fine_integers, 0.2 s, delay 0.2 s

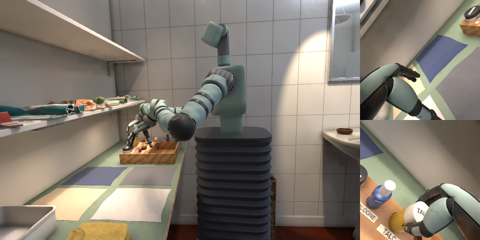R 617 -192 141, 0 0 -100, 100 7 0, 36, tips 13 13 104, 18 62 105, 3 62 105. L 398 232 183, 0 0 -100, -100 -10 0, 81, tips 13 10 103, 18 -89 104, 3 -90 105. Base. Camera 14 1196 438, 19 -97 -14, -98 -19 -4
61685,-19207,14105,-21375,-22985,-14,3601,1272,1332,10439,1770,6154,10508,321,6232,10503,39846,23175,18282,23276,-21079,-31,8060,1276,1032,10332,1779,-8903,10426,345,-8952,10525,0,0,0

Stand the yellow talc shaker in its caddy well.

61718,-19175,13224,-21380,-22983,-19,2128,1378,3147,10119,1710,5135,10300,373,5434,10258,39845,23179,18281,23280,-21082,-48,8060,1277,1031,10332,1779,-8901,10427,345,-8950,10525,0,0,0
